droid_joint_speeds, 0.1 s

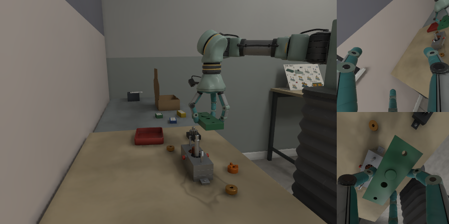R joints 95 47 -94 114 -121 107 35, 450 -218 143, 0 0 -100, -100 3 0, 68, tips 0 -48 147, 34 21 146, -32 20 146. L joints -20 61 41 138 -96 44 -124, 417 308 325, 79 -61 -11, -62 -76 -21, 142, tips 0 82 147, 71 -41 147, -71 -41 147. Torso joints 422. Base. Camera 725 466 337, -18 -96 -23, -98 19 -2

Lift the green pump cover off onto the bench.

[-0.23, 0.26, -0.08, 0.21, -0.17, -0.20, 0.05, 0.63, 0.000, 0.000, 0.000, 0.000, 0.000, 0.000, 0.000, 0.000, 0.000, 0.01, 0.01, -0.02, -0.01, 0.00, -0.01, 0.00, 0.00, 0.000, 0.000, 0.000, 0.000, 0.000, 0.000, 0.000, 0.000, 0.000, 0.000, 0.000, 0.000, 0.00]
